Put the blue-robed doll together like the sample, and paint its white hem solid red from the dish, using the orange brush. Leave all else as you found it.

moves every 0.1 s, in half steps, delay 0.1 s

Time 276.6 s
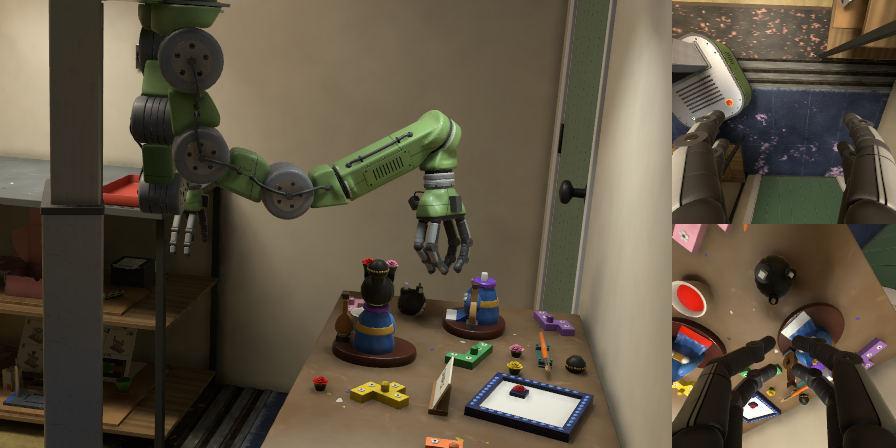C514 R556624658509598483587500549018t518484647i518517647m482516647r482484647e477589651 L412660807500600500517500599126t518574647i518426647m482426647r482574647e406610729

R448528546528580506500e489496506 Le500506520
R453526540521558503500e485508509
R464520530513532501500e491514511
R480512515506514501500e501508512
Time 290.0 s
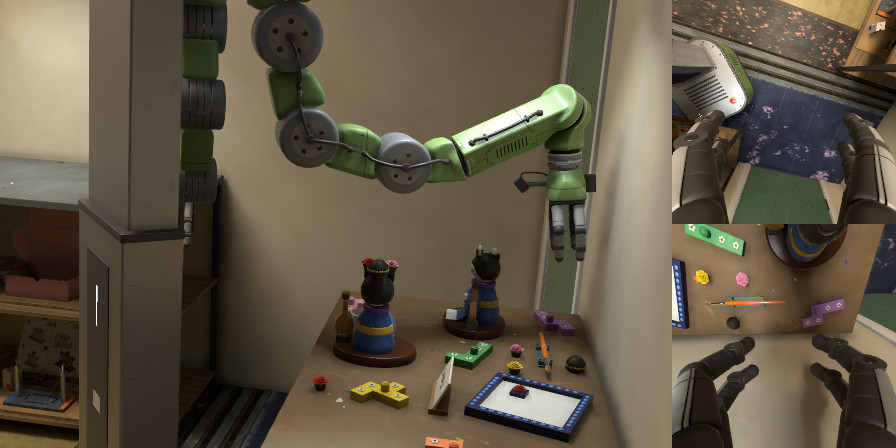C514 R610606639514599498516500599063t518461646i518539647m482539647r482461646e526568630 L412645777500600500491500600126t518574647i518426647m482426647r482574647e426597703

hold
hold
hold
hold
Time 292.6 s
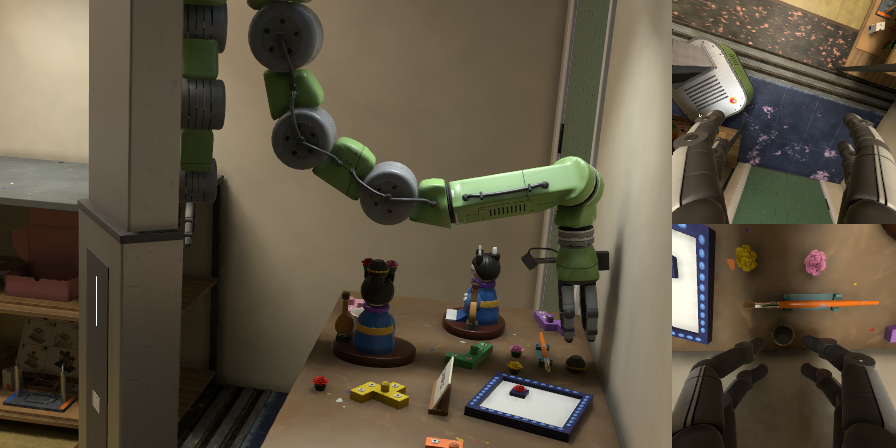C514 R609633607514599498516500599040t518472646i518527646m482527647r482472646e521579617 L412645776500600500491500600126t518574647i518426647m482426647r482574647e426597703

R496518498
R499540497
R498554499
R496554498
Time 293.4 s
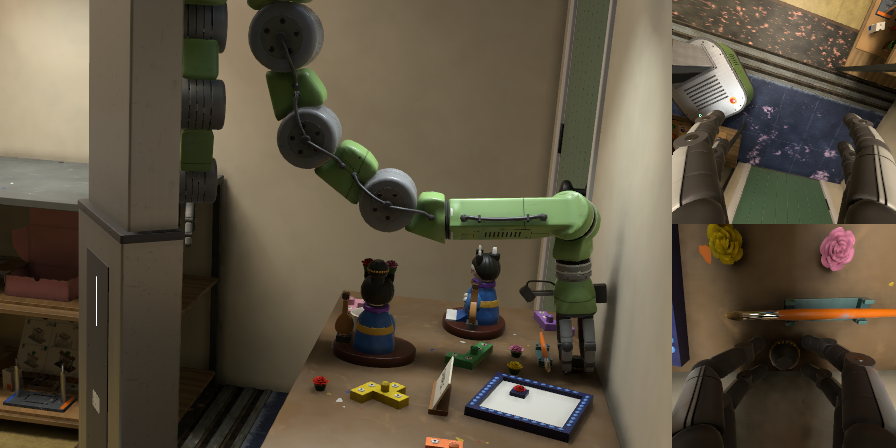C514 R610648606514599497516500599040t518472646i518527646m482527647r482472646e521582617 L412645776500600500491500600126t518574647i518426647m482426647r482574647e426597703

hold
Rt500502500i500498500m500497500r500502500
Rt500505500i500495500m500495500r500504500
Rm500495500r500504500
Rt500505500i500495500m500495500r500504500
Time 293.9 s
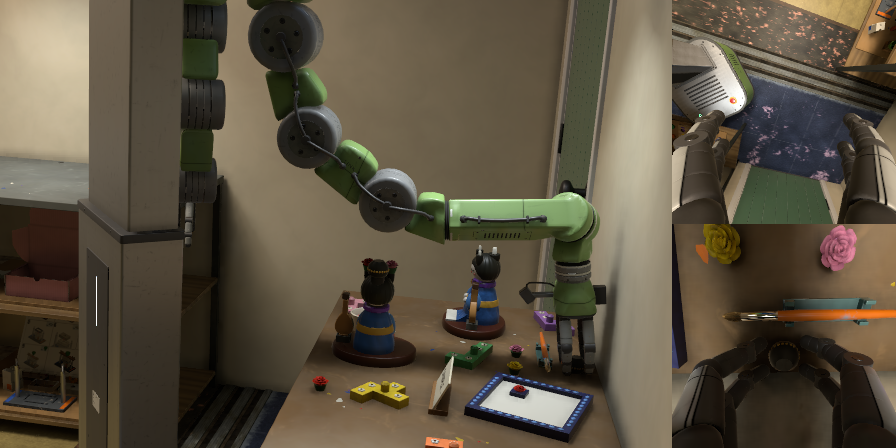C514 R610648606514599497516500599033t518475646i518525646m482524647r482475646e521582617 L412645776500600500491500600126t518574647i518426647m482426647r482574647e426597703

Rt500505500i500496500m500495500r500504500
Rt500504500i500496500m500495500r500504500
Rt500504500i500496500m500495500r500504500
Rt500504500i500496500m500495500r500504500
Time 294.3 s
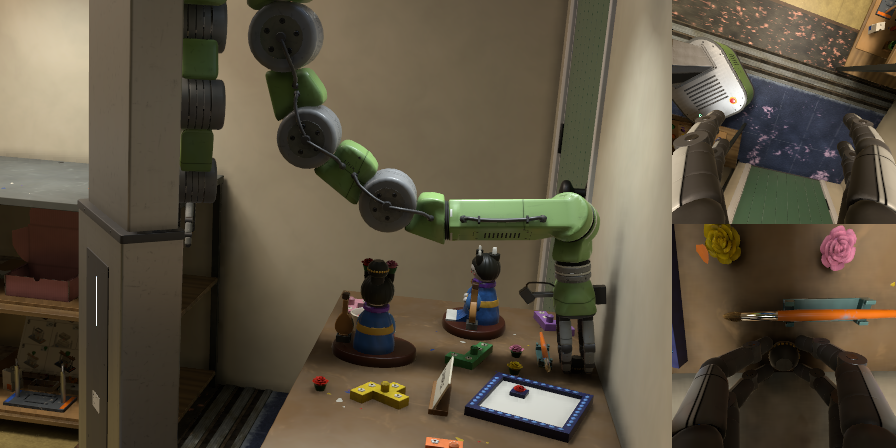C514 R610648606514599497516500599023t518481646i518520646m482518647r482480646e521582617 L412645776500600500491500600126t518574647i518426647m482426647r482574647e426597703

Rt500504500i500496500m500495500r500504500
Rt501500500i500495500m500498500r500504500
Rt500499500i500498500m500501500r500504500
Ri500501500r500501500
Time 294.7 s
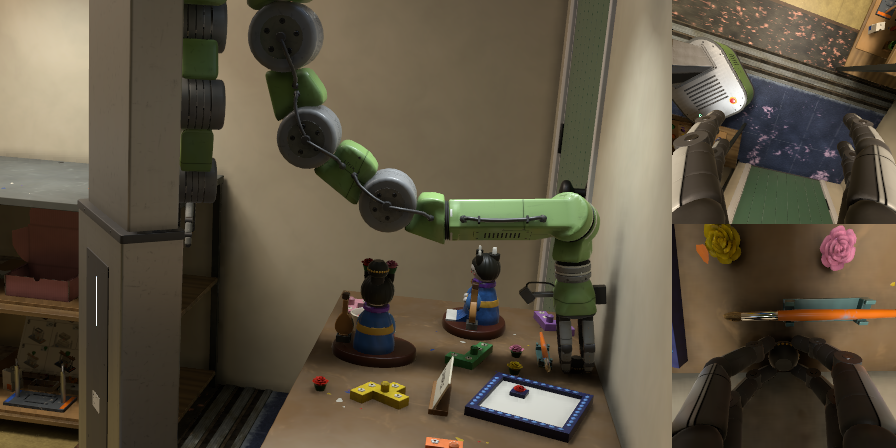C514 R610648606514599497516500599017t519483647i518516647m482515647r482483647e521582617 L412645776500600500491500600126t518574647i518426647m482426647r482574647e426597703

Rt500506498i500493497m500491497r500507497
Rt500512496i500485494m500483494r500514495
R493496501t500515494i500479491m500479491r500519492
R493476501i500482492
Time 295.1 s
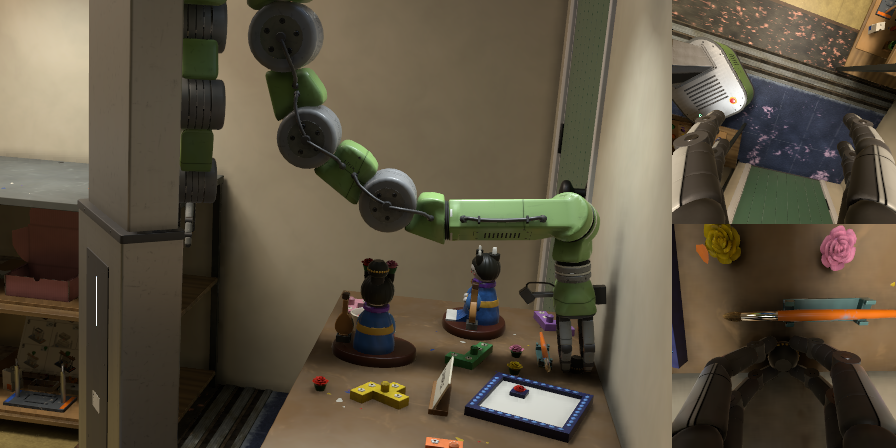C514 R610648606514599497516500599012t519486646i518513646m482512646r482486646e521582617 L412645776500600500491500600126t518574647i518426647m482426647r482574647e426597703

R493452506500502500500
R483434523500504500500t499511495i500484493
R471422539500506500500
R461420557500508500500
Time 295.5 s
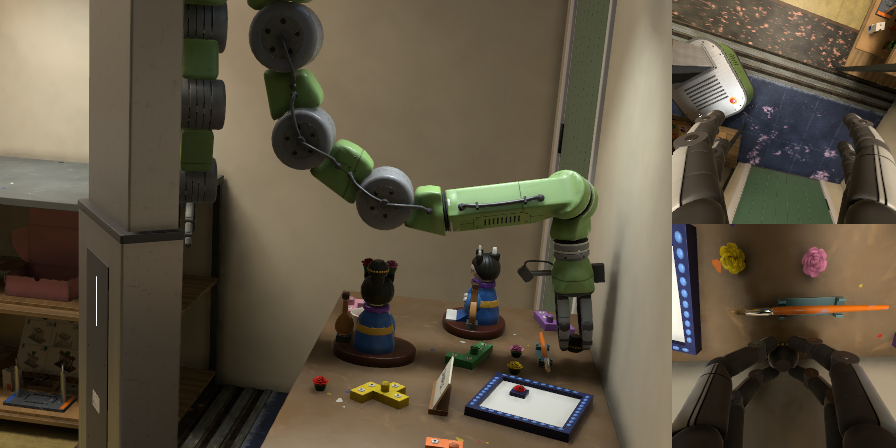C514 R608637609515599497518500598010t519487646i518512645m482512646r482486646e520582618 L412645776500600500491500600126t518574647i518426647m482426647r482574647e426597703

R456424568499510502500
R451430574501510503500
R449434578501512503500
R448436580499512502500
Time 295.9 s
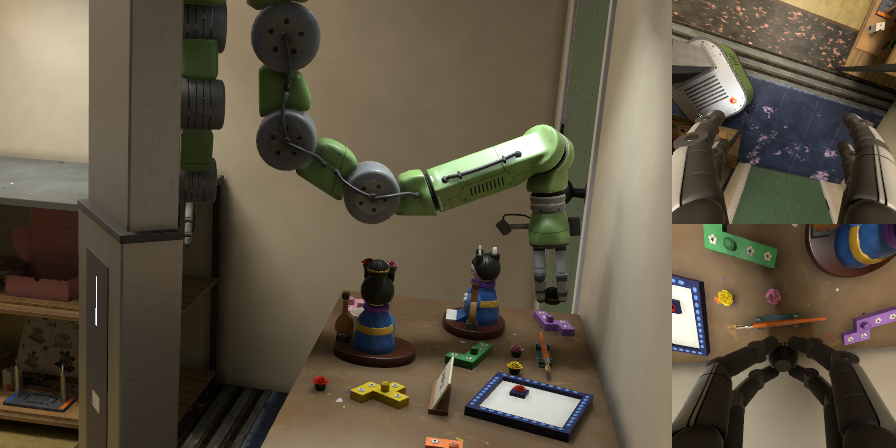C514 R599621624515599496525500597010t519487646i518512645m482512646r482487646e514581623 L412645776500600500491500600126t518574647i518426647m482426647r482574647e426597703

R447438581499512502500
R446442583502512501500
R446444583502510501500
R449452578501508503500e495462524 Le500500491
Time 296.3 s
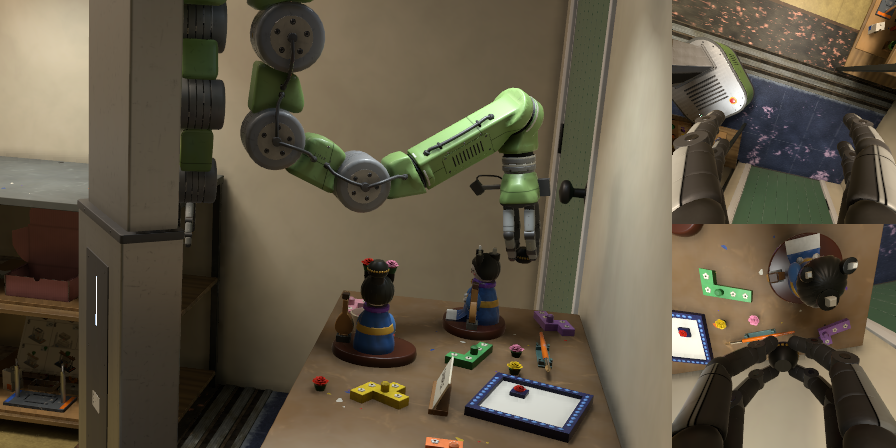C514 R589607641515599495533500594010t519487646i518512645m482512646r482487646e509577629 L412645776500600500491500600126t518574647i518426647m482426647r482574647e426597703

R453466569499506502500e495458520 Le500502491
R463486551499504502500e500476515 Le500502491
R473504534e508498510
R485506517e515506507
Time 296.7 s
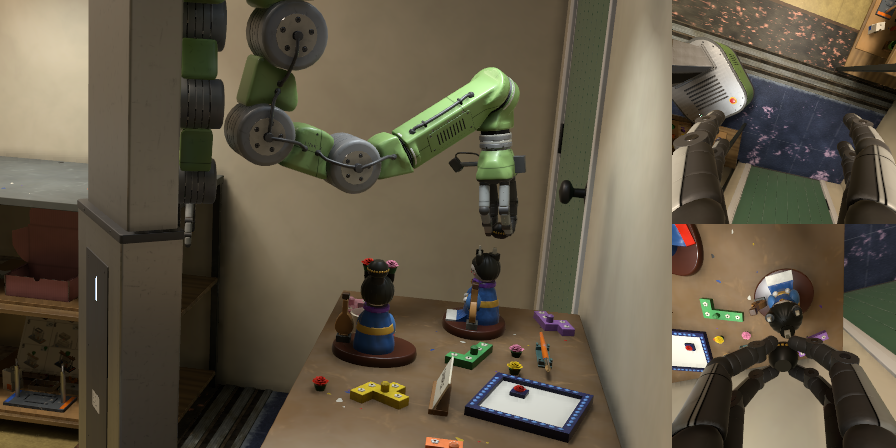C514 R581602654514599494537501593010t519487645i518512645m482512646r482487646e503570633 L412645776500600500491500600126t518574647i518426647m482426647r482574647e426597703

R493502506e520504505
R496500500e521502503
Re519502502
hold
hold
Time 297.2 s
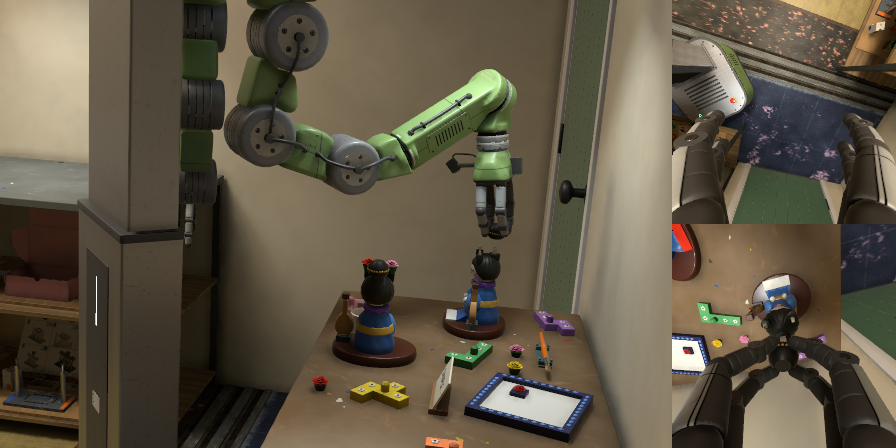C514 R580602655513599494537500593010t519487645i518512645m482512646r482487646e503571634 L413645776500600500491500600126t518574647i518426647m482426647r482574647e426597703

R496512500500520500500
R497522503500536500500
R497520503500528500500
R496514500
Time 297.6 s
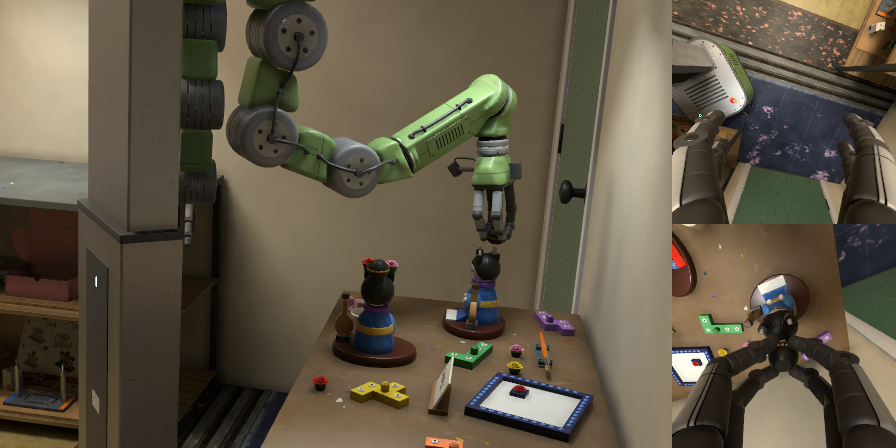C514 R580605655512599492551500586010t519487645i518512645m482512646r482487646e504573634 L412645776500600500491500600126t518574647i518426647m482426647r482574647e426597703

R496510500
R494510499500496500500
R494508499500484500500i501485494m501482492r501518492
R493506501500472500500
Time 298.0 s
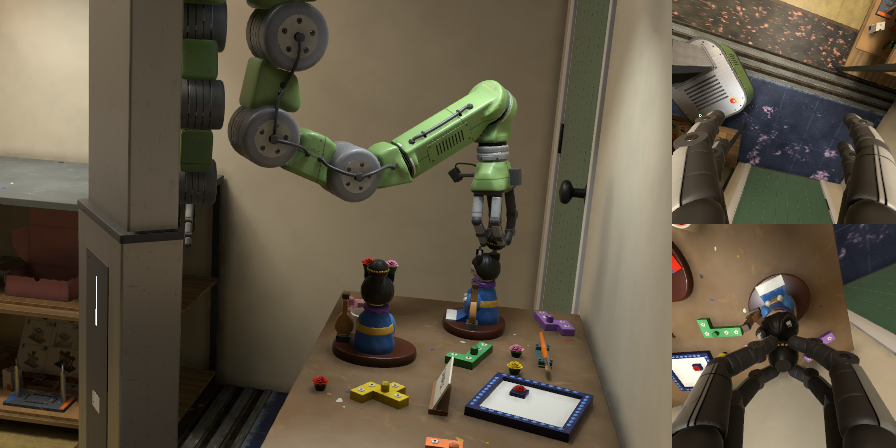C514 R580608655512599493551500586010t519487645i518512645m482512646r482487646e504574634 L412645776500600500491500600126t518574647i518426647m482426647r482574647e426597703

R495504502500480500500
R496504500500492500500
R496504500
hold
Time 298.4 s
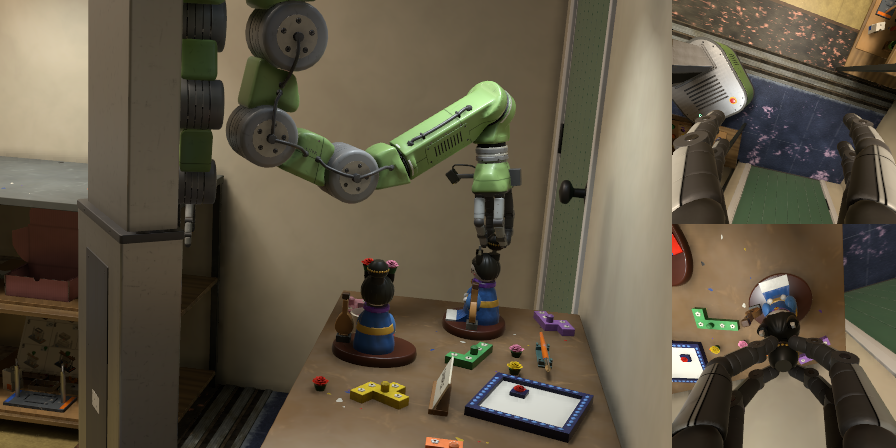C514 R580608655513599494541500591010t519487645i518513645m482512646r482487645e503575634 L412645776500600500491500600126t518574647i518426647m482426647r482574647e426597703

R495504502500496500500
R496504500500478500500
R496504500500456500500i501485494m501482492r501518492
R494504499500446500500i501485494m501482492r501518492
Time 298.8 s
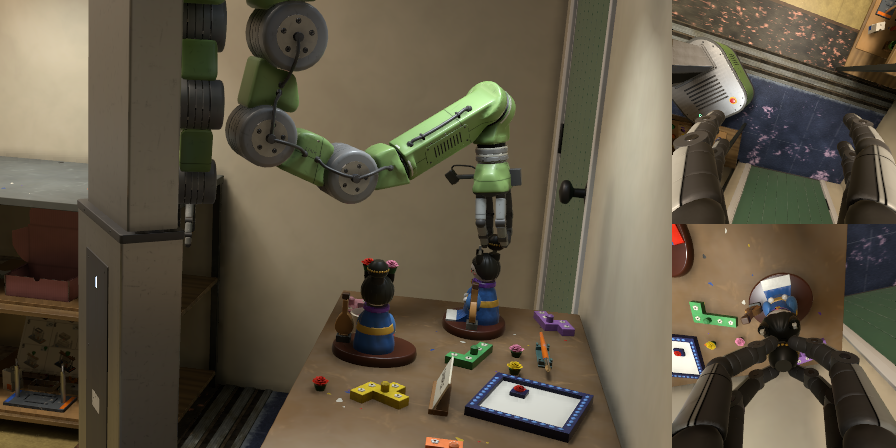C514 R580608655514599496530500595010t519487645i518513645m482512646r482487645e503575633 L412645776500600500491500600126t518574647i518426647m482426647r482574647e426597703

R495502497500448500500i501484493m501482491r501518492
R496500500500468500500
R496500500500488500500
Ri501484494m501482492r501518492
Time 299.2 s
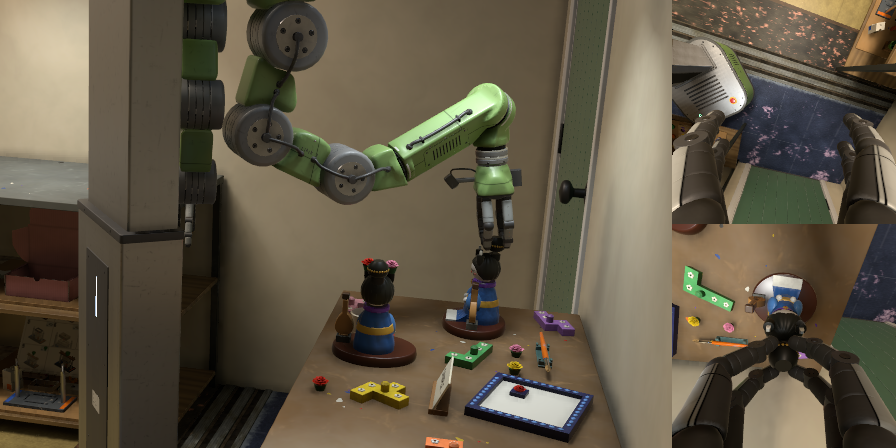C514 R580609655514599500500500600010t519487645i518513646m482512646r482487645e501575632 L412645776500600500491500600126t518574647i518426647m482426647r482574647e426597703

Ri501484494m501482492r501518492
R496500500500502500500i501484493m501482492r501518492
R496502500500510500500i501484493m501483492r501518492
R494506499500518500500i501484493m501483492r501518492
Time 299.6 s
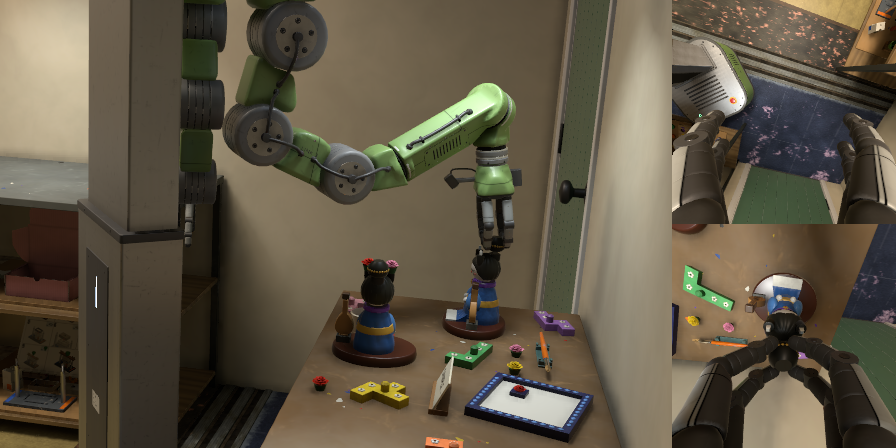C514 R580609655514599500501500600010t519487645i518512646m482512646r482487645e501575632 L412645776500600500491500600126t518574647i518426647m482426647r482574647e426597703

R493508501i501484493m501482492r501518492
R495506502498504499500i501484493m501482492r501518492
Ri501484493m501483492r501518492
R496502500i501484493m501483492r501518492
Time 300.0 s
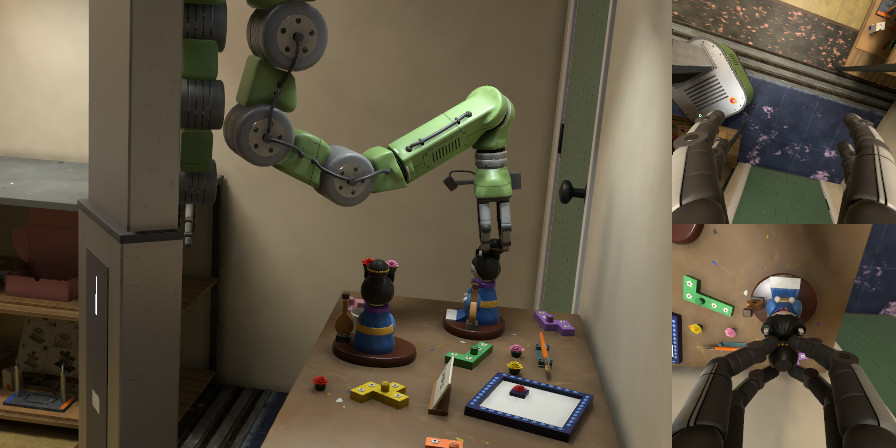C514 R580610655514599498509500600010t519487645i518512646m482512646r482487645e501576632 L412645776500600500491500600126t518574647i518426647m482426647r482574647e426597703

Ri502484493m501483492r501518492
Ri502484493m502483492r501518492
Rt499508497i501488495m501487494r501514494
R496500500t500503499i500496498m500495498r500505498
R496498500t500499500i500501500m500501500r500499500
Rt500499500i500501500m500501500r500499500
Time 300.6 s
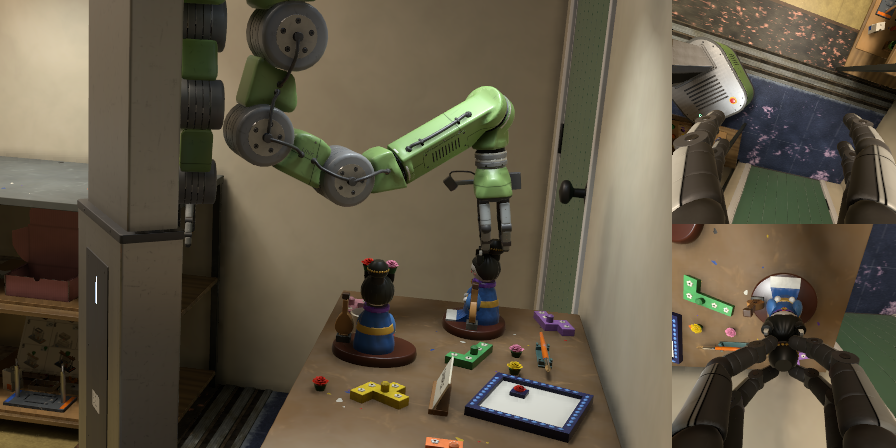C514 R580610655514599498509500600012t519486646i518513646m482512646r482486646e501576632 L412645776500600500491500600126t518574647i518426647m482426647r482574647e426597703

R496494500t500498500i500501500m500501500r500499500
R496478500t500498500i500502500m500502500r500498500e519482502 Le500500491
R494464495t500494500i500507500m500507500r500494500
R492466474t499489500i500511500m500512500r500490500
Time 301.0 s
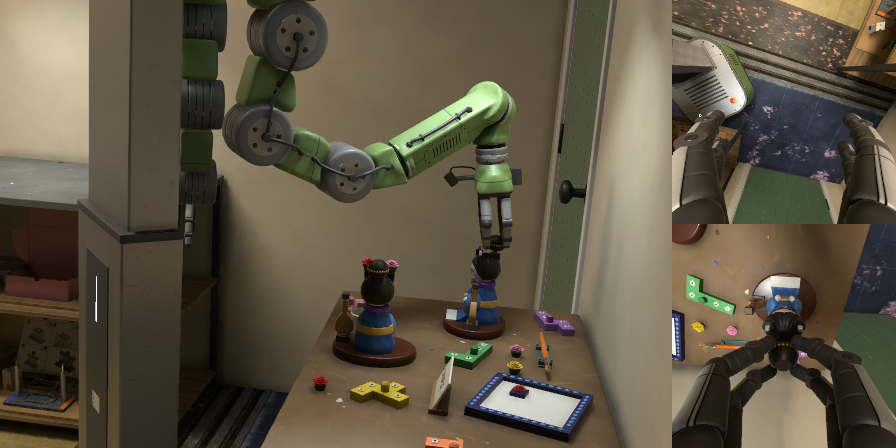C514 R580607655514599498509500600017t519483646i518516646m482515646r482483646e501574632 L412645776500600500491500600126t518574647i518426647m482426647r482574647e426598703

R489476451500502500500t499492500r500492500
R487488423501504503500i500505500m500505500
R487500404501506503500t500500501m500501501r500499501
R485510394499506502500
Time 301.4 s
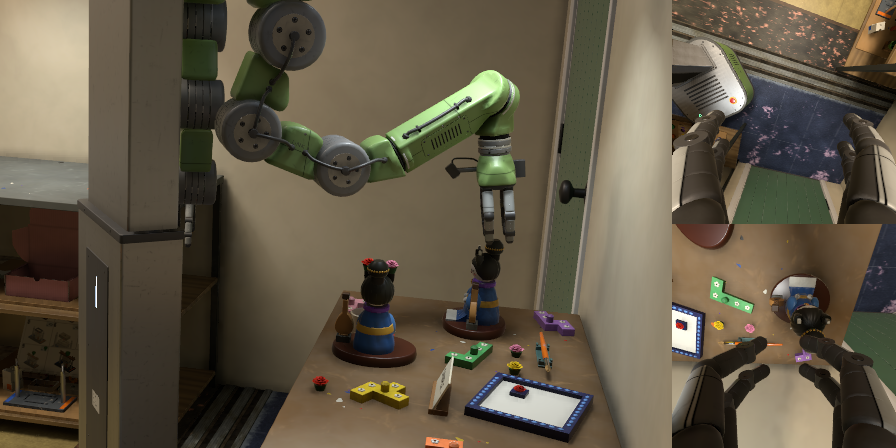C514 R579602642513599499510500599035t518474646i518525646m482525646r482475646e499571629 L412645776500600500491500600126t518574647i518426647m482426647r482574647e426598703

R483514393498508504500
R486516392498510504500
R486518392498510504500
R483520393498510504500
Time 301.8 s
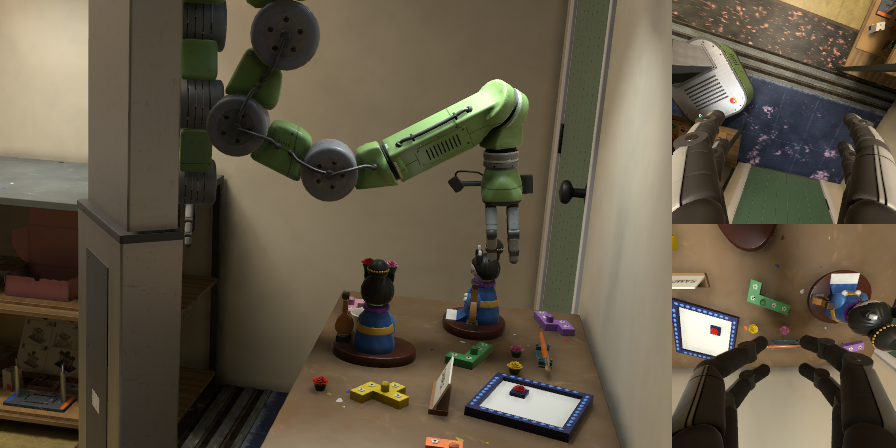C514 R577605619511599499517499599035t518475647i518525646m482525647r482475647e495572622 L412645776500600500491500600126t518574647i518426647m482426647r482574647e426598703

R483520393500510504500
R478520395500510504500
R469520395498510504500
R454520404498512504500
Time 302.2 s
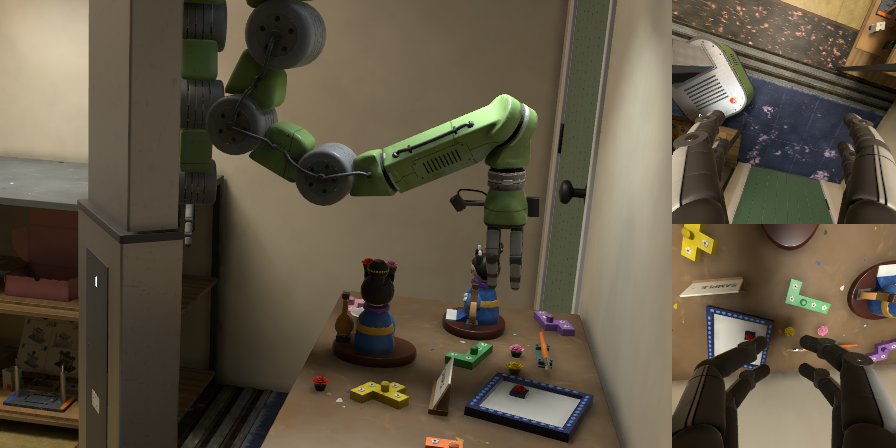C514 R573610595508600499524499597035t518475647i518525646m482525647r482475647e495573617 L412645776500600500491500600126t518574647i518426647m482426647r482574647e426598703

R436520414500512504500e494500480 Le500500491
R418520429500510504500
R405520448500510504500
R395518469500510504500
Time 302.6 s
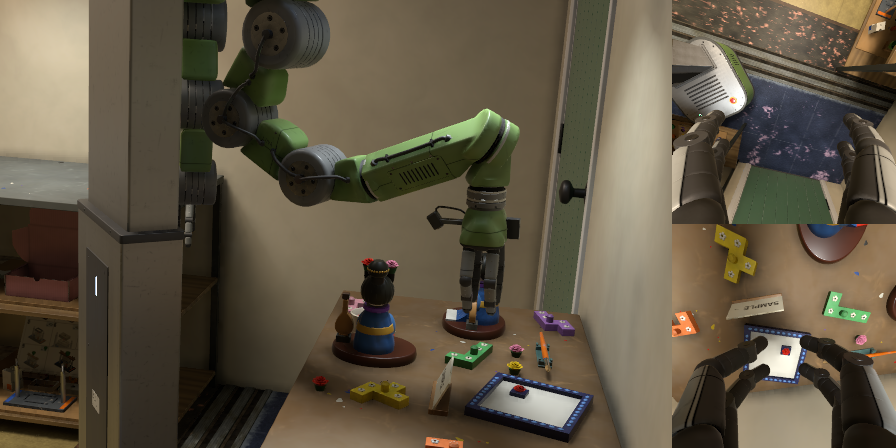C514 R559614578505600500532499595035t518475647i518525646m482525647r482475647e489573614 L412645776500600500491500600126t518574647i518426647m482426647r482574647e426598703

R389518487500510504500
R386518498500510504500
R386518505500508504500
R388522508500506504500
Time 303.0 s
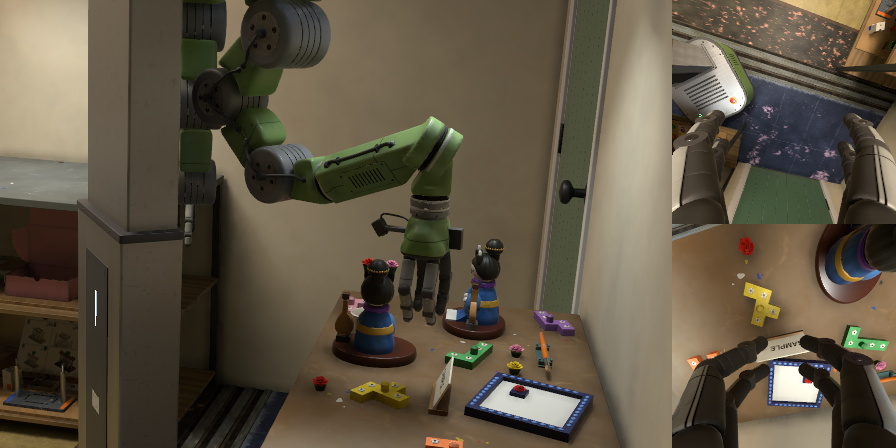C514 R536618575503600500539499592035t518475647i518525646m482525647r482475647e475575621 L412645776500600500491500600126t518574647i518426647m482426647r482574647e426598703

R388528508500506504500
R391538507
R396544505501502503500
R403550506e492544541 Le501492489
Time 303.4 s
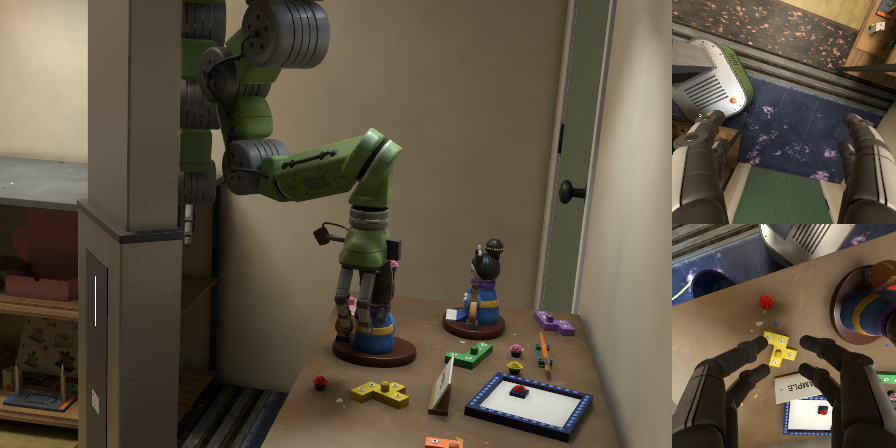C514 R513624576501600500542499591035t518475647i518525646m482525647r482475647e464575635 L412645776500600500491500600126t518574647i518426647m482426647r482574647e426598703

R414554505e500556533
R436548501e503540521 Le501494489
R455536501e503522508
R476520500e498512495
